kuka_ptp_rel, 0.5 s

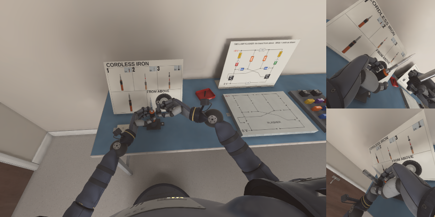R joints 1 28 -17 119 74 -42 37, 448 -41 190, -9 96 -26, 100 9 0, 9, tips 16 31 124, 16 64 125, 7 45 63, -10 43 56, -22 42 51. L joints -3 15 -28 100 99 -8 3, 497 -7 112, 27 -96 0, -96 -27 1, 44, tips 15 -18 125, 21 -76 126, 4 -76 125, -13 -77 122, -27 -78 109. Torso joints 757. Base. Head -8 53. Camera 124 -11 641, 60 -9 -80, -14 -99 0

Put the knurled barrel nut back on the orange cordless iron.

R: PTP_REL {A1 0.03, A2 -0.02, A3 0.20, A4 -0.26, A5 1.03, A6 0.21, A7 -0.59}
R: GRIP(0.0)
L: PTP_REL {A1 0.16, A2 -0.17, A3 -0.20, A4 -0.22, A5 -0.14, A6 0.14, A7 0.03}
L: GRIP(44.0)
